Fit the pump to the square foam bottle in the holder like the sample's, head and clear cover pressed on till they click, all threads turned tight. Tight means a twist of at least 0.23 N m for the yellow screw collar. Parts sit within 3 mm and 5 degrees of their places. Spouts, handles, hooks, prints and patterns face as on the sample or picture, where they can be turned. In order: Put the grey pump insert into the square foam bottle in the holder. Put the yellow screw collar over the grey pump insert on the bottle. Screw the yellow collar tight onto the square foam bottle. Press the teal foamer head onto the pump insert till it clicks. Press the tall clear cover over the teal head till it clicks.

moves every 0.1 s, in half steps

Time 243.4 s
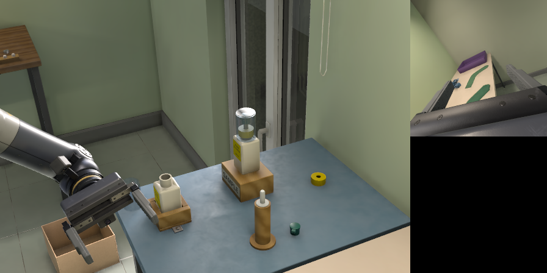C531 R460648413552507415416521450110e398577422

R500500497
B503502500
B512508500
R501500502 B525515500
B536522500
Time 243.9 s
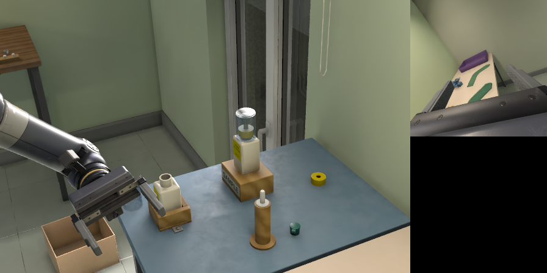C531 R464648419552507415416521450110e401577427

B544528500
B549531501
B551532501
B549531500
B545528500
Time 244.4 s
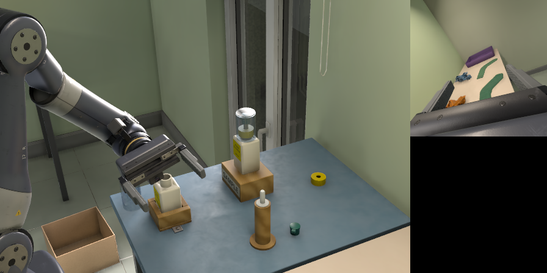C531 R481648447552507415416521450110e417577453

B538524500
B528518500
B516510500
hold
hold
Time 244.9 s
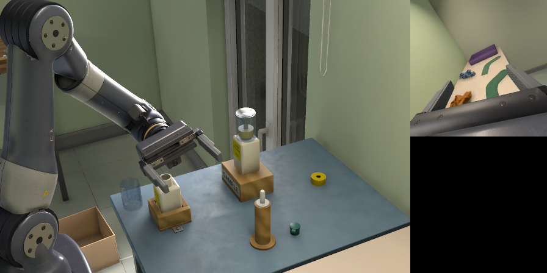C531 R487648457552507415416521450110e425577466

hold
hold
hold
hold
hold
R518512517504498512460
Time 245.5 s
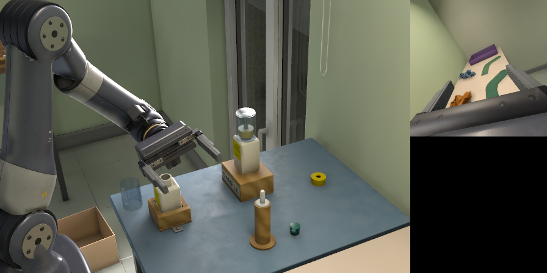C531 R487648457552507415416521450110e425577466

R538524536509494528460
R549534548515486546460
R552538551522476561460
R550538552524468567463
R546538553524462565500
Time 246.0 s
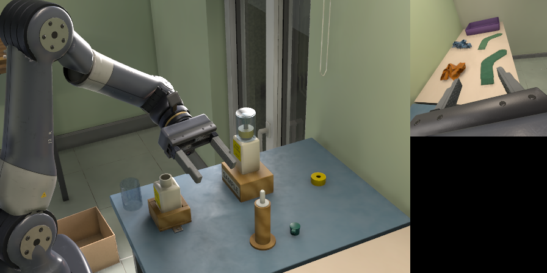C531 R500657469554543427422491438071e426577464

R543536553525456562500
R541536554527450558500
R541536554527444552500
R541534554528440547500
R540534555529438538500
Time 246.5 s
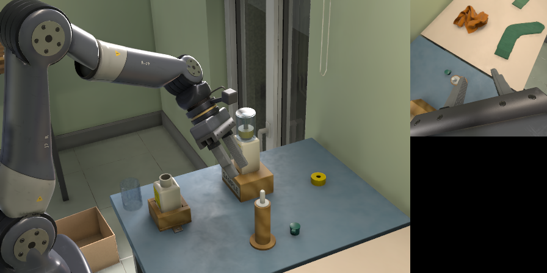C531 R511667484546582467468480407052e428576458

R540536555530438530500
R537538552528444524500
R532538546525454516500
R524536532516472508500
R515532516
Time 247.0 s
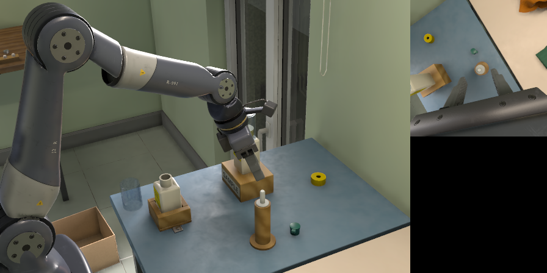C531 R521677497536593505514500401052e437579458

R506520508
R500508500
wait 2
R499498498
hold
R499498498
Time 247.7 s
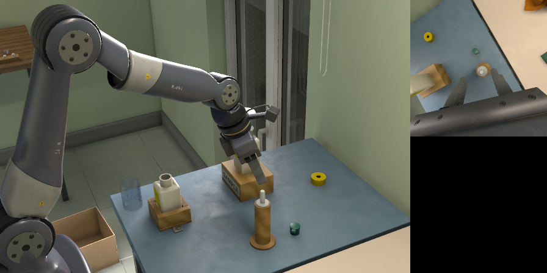C531 R522680498535593505515500401052e439580459

R498498497
hold
hold
hold
R508518497
R516536495500498500476
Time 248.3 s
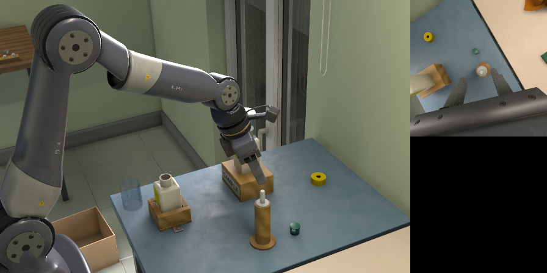C531 R522681498535593506515500401052e440580460

R514550495
R508552497
R503544498
R500532497
R498518497
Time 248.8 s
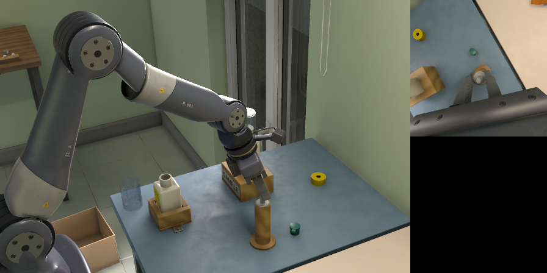C531 R525694497535593506516500401028e447585463

R497504500
hold
hold
R500498497500500500481
hold
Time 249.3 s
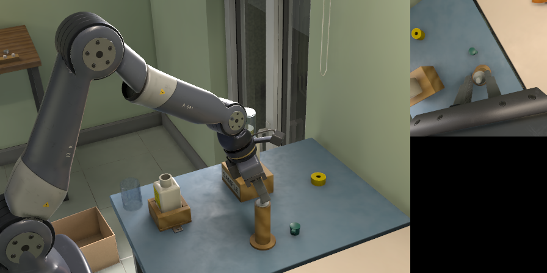C531 R525694497535593506516500401022e447585463

hold
hold
hold
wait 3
R499470498
R499438498
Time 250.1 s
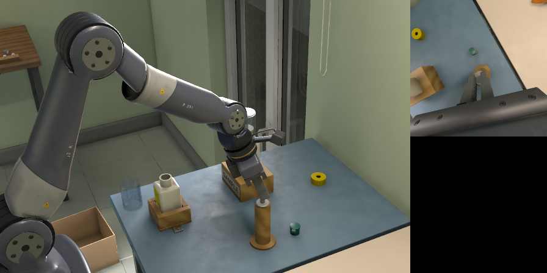C531 R525692497535593506516500401010e446584462

R497412500
R497400500
R499400498
R496412501
R476432508500496500500
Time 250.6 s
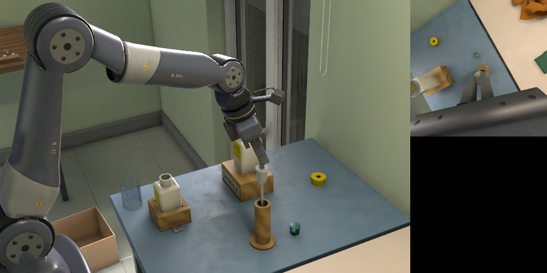C531 R524668497535593506516500401010e436578457

R451448515500490500500
R424464523500484500500
R406476529500480503500
R397486533500476503500
R394492533500474500500
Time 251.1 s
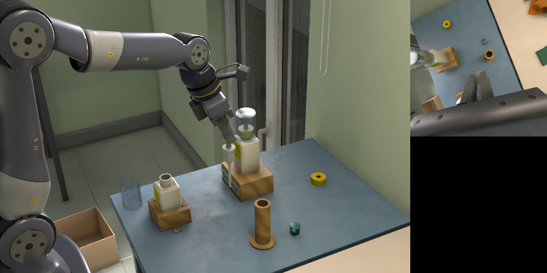C531 R504659504533594511531500405010e421573451

R394496533500472500500
R393498534501472502500
R397500533501474502500
R397502533500476500500
R400504531500480500500
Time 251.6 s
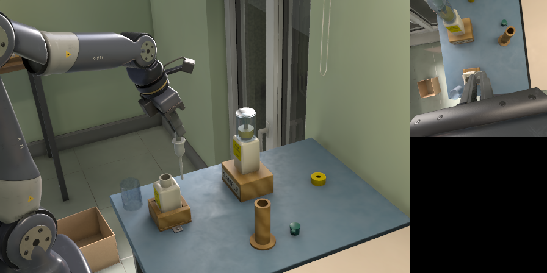C531 R476658514531593518553499415010e408571443

R411504528501484502500
R433502521501490502500
R455502514
R478502507
hold
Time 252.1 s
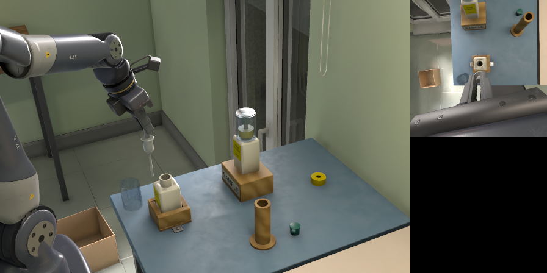C531 R460659519529593521559500420010e405571439

hold
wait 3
R502500499
hold
hold
hold
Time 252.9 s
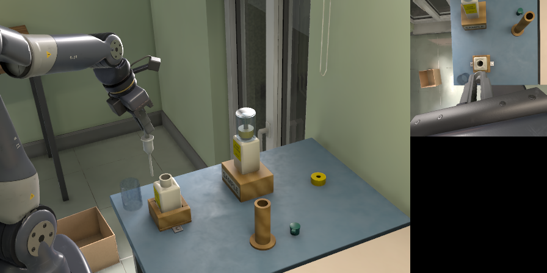C531 R460659520529593521559500420010e405571439

R519502511
R534504524
R536516528
R529528521
R516544511
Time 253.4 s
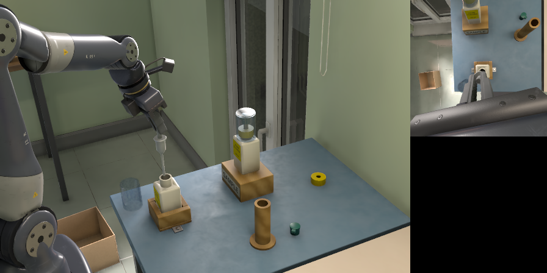C531 R467664525529594521559500420010e410572447

R507558502
R502568499
R500570497
R498564497
R500556497
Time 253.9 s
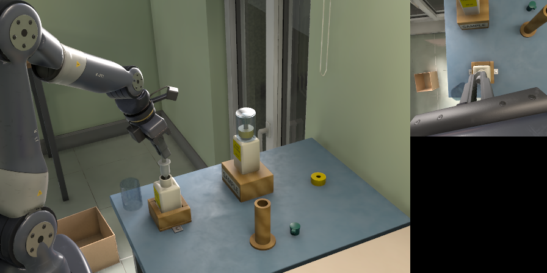C531 R467682525529593521559500420010e416573456

R500546497
R500538497
R499532498
R499528498
R500516497
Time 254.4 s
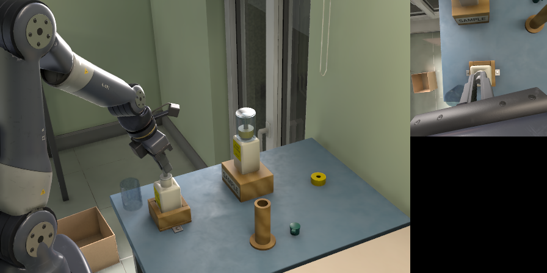C531 R467691525529593521560500420011e419575463

hold
hold
hold
R500500497500500500540
R500500497500500500540
R500500500500500500540
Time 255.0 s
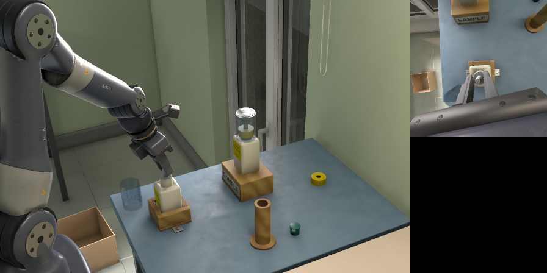C531 R467692525529594521560500420026e420576463

R500498500502500499540
R500498500502500499533
R500498497
hold
hold
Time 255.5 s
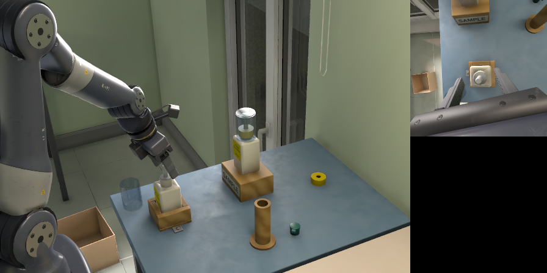C531 R467692525529593522560500420063e420575463

hold
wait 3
R505472496500500500508
R512446493
R530436487502502499500
R551440481500504497500
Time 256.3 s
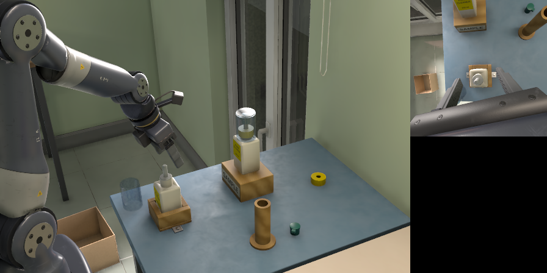C531 R472681523530593522559500419071e417574458

R576456477502506496500
R594472478504506495500
R604492481502506493500
R606504487502508493500
R605516495502508493500
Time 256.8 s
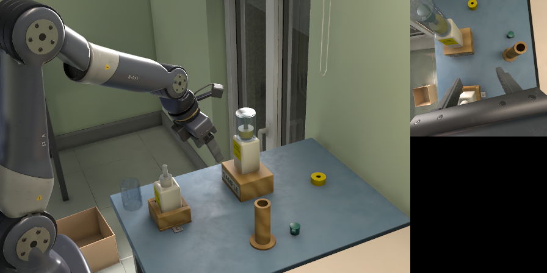C531 R498677519536591522554499416071e424575458

R605524503502508493500
R603530509504508492500
R599534515504508492500
R597536521504508492500
R592538528504508492500
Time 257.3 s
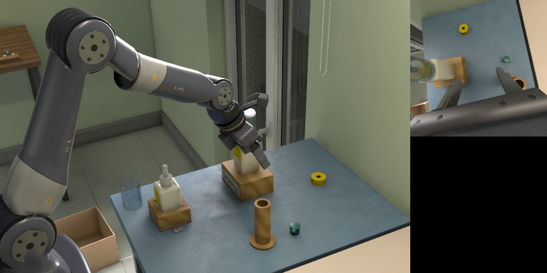C531 R525686522542588521547498412071e443584468

R591542534504508492500
R588542539505506494500
R585544546505506494500
R580544549504506492500
R575548556504506492500
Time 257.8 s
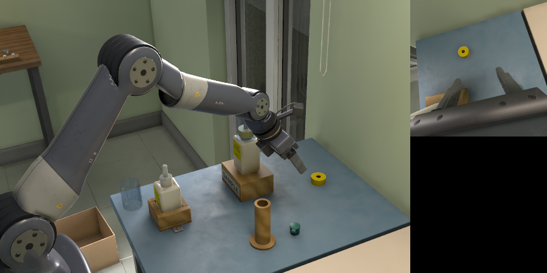C531 R551699535549584521541499409071e463605482

R571546559505506494500
R567548565505506494500
R561548567504506495500
R549546561
R539542554
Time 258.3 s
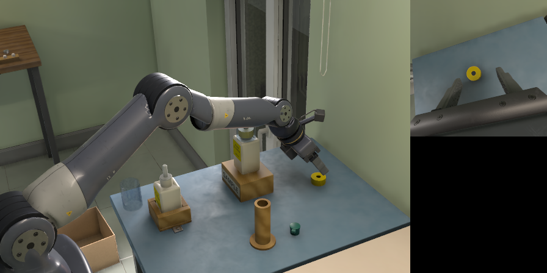C531 R566711550552583521538499407071e472626491

R524534537503500498500
R513526523
R504512512
hold
hold
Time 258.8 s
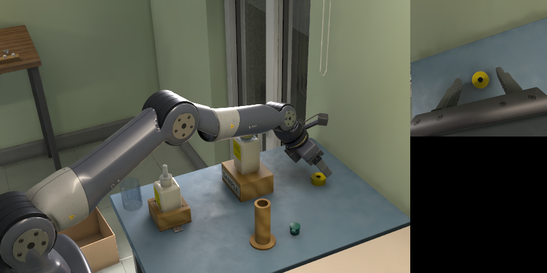C531 R569716555553582522538500407071e474638494

hold
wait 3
R498496497
hold
hold
hold
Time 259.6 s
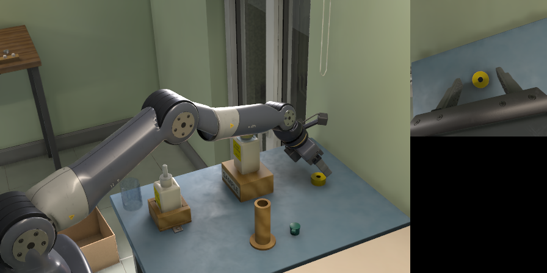C531 R569716555553582522538500407071e474637494

R499522498500500500485
R498544501
R498550501
R500536500
R500520497
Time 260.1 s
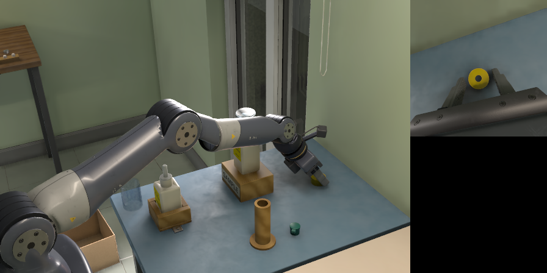C531 R569726555553582522538500407056e475644495

hold
R498498497
hold
R499498498
R499498498500500500477
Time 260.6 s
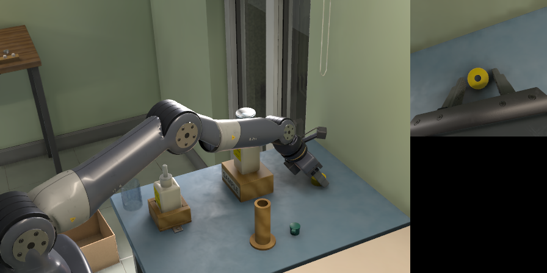C531 R569726555553582522538500407056e475644495

R499498498
hold
hold
hold
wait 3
R498472494
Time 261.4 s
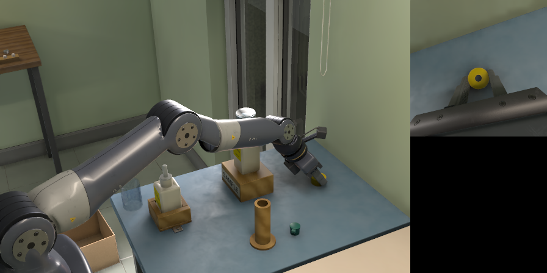C531 R569726555553582522538500407039e475644495

R492446486
R478430469500498500500
R462434451500496500500
R449438436500496500500
R437442430498494501500
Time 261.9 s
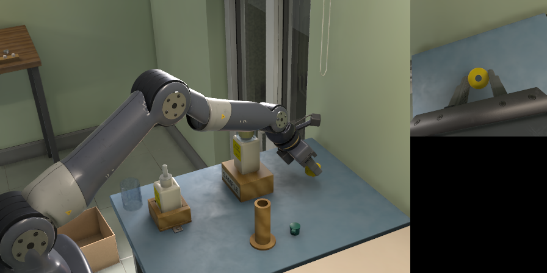C531 R561710546553582523540500408039e470621489

R429448431498494501500
R421452432498494501500
R414458437498492501500
R412460444500492503500
R408460449500492503500
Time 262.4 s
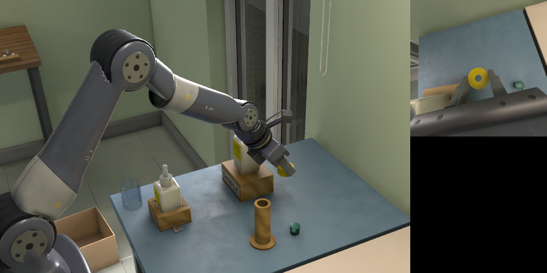C531 R540698529551582526546500411039e456596476

R405462455500492500500
R401464463500492500500
R396466469500492500500
R393468476498492501500
R394470483498492501500
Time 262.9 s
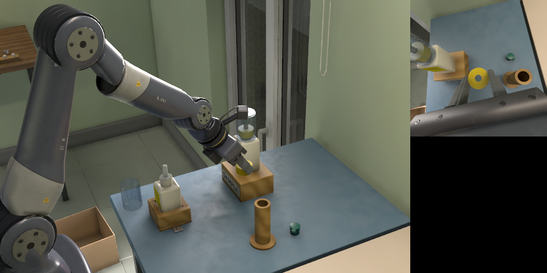C531 R512688520549582530552500415039e437581465

R394472490500492500500
R392474497501492502500
R388476505501492502500
R391480513498494501500
R399484519498496501500
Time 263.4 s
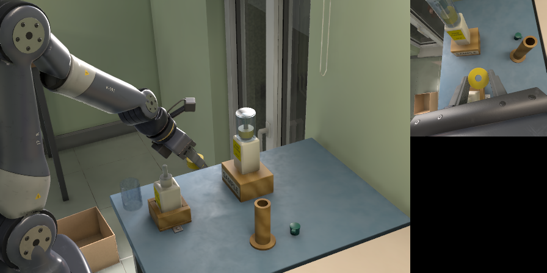C531 R483682520547582533558500419039e418573455

R407490523500496500500
R430500521
R457508516
R480508510
hold
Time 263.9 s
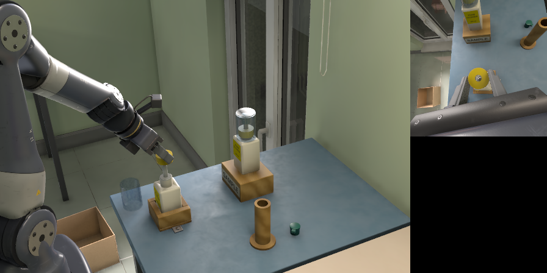C531 R467682525546582534560499420039e412572453

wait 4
R502500499
hold
hold
hold
R499518498
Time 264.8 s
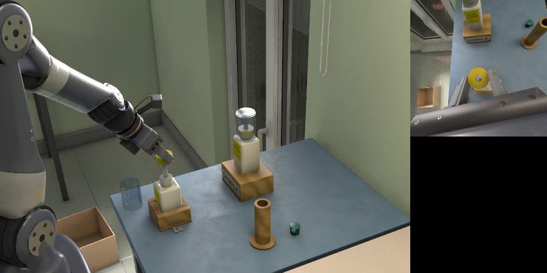C531 R467682525546582534560500420039e413573454

R498534497
R500536497
R500530497
R500528497
R499524498
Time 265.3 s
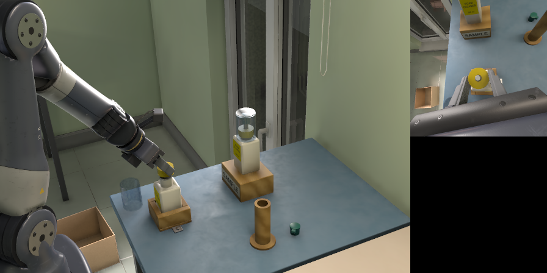C531 R467691525546582534560500420039e416574461

R499522498
R499520498
R500512497
hold
hold
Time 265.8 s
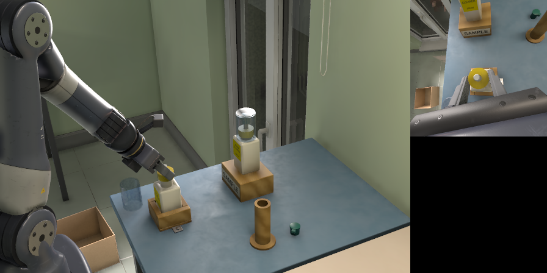C531 R467694525546582535560500420039e418575464

R499500498
R499496498
R500496500
hold
R499504498
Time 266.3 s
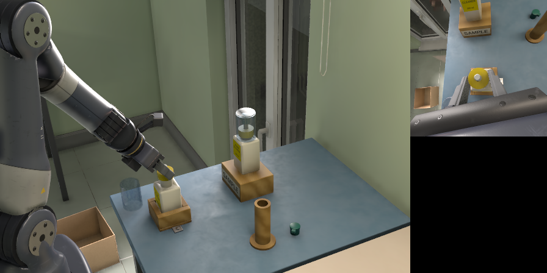C531 R466694525546582534560500420039e418575464

R499510498
hold
hold
hold
R502502499
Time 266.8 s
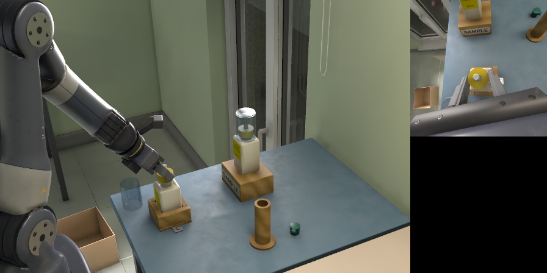C531 R466695525546582534560500420039e418576465

R502506499
hold
hold
R502500499
hold
